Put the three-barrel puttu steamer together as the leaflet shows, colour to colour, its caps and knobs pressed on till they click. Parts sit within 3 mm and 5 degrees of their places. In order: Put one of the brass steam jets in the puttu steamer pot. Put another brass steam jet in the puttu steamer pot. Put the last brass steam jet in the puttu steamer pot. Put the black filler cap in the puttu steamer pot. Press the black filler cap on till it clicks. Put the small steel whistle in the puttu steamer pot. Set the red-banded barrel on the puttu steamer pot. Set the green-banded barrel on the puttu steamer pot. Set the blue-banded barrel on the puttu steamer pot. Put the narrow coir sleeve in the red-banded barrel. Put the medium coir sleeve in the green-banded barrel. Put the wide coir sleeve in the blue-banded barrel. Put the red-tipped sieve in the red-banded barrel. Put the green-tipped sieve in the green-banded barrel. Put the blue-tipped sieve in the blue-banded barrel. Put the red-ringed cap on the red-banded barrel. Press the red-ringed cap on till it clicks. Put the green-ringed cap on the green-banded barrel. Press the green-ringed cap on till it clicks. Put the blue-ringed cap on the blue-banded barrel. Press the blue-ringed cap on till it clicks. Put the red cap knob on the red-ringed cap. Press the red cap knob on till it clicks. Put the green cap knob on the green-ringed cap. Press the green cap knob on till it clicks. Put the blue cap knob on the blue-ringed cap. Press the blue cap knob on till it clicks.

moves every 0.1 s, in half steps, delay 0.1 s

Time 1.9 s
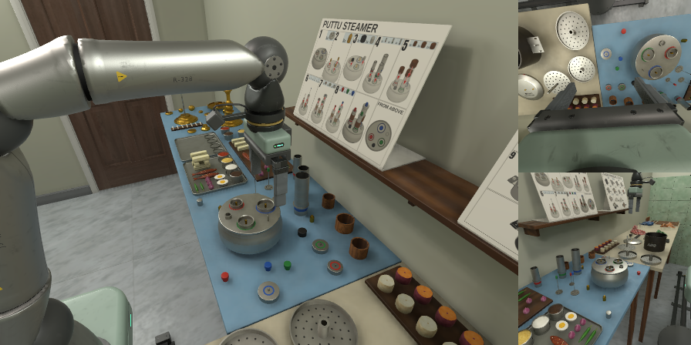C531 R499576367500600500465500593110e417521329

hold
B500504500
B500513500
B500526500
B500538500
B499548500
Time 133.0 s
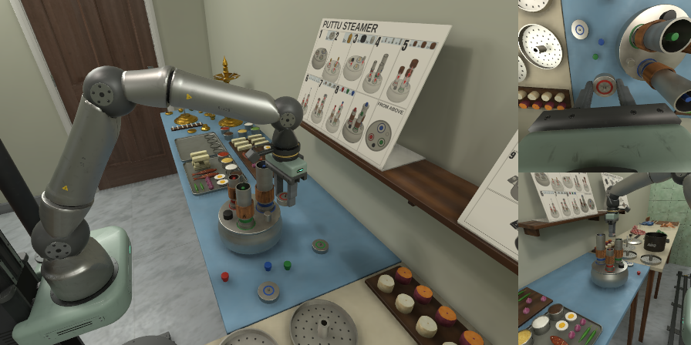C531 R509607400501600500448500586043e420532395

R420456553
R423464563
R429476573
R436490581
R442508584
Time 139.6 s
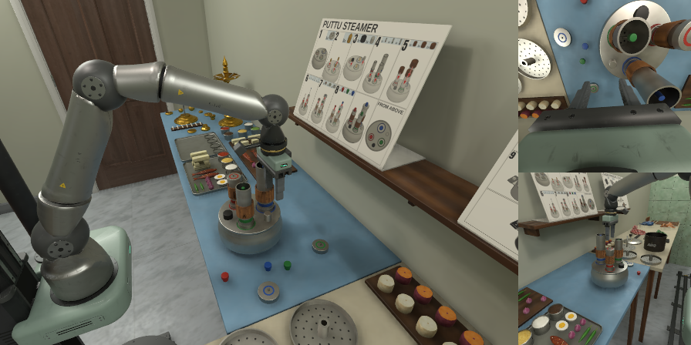C531 R507612408501600501461499592053e416531398

R571572496500506500500
R570574497
R567576501500502500500
R563578501
R561580502
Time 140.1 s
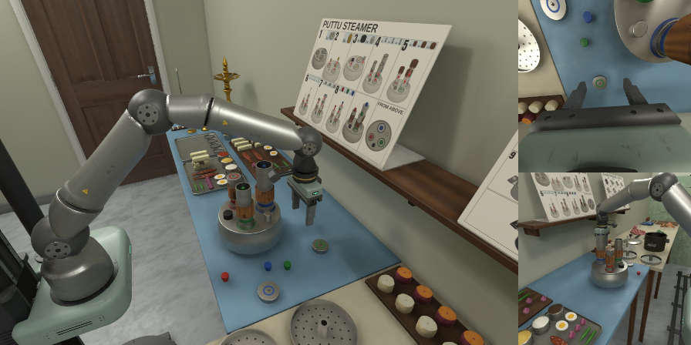C531 R526633407500600500464500593069e438547402

R558580501
R551576501
R535560501
R521542500
R510520501
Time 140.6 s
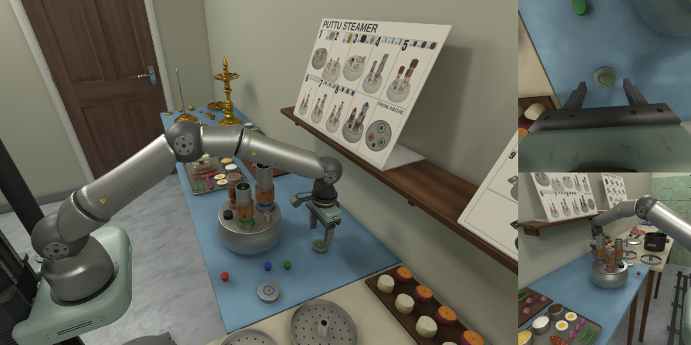C531 R539652407500600500464500593069e453566402

R503508501
hold
hold
hold
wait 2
R501508502
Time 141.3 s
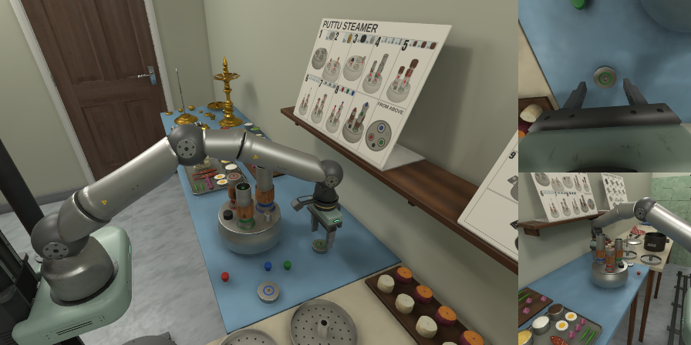C531 R540654407500600500464500593069e454568402

R501520502498502501500
R499532503
R499540503
R500534500
R500522500
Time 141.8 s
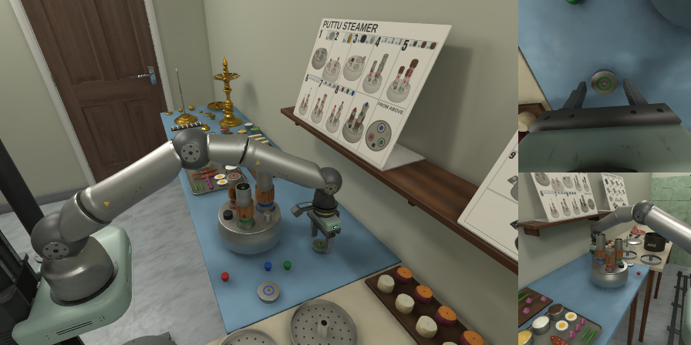C531 R540661408500600500465500594069e455571403

R500512500
hold
hold
R500500500500500500460
R500500500500500500460
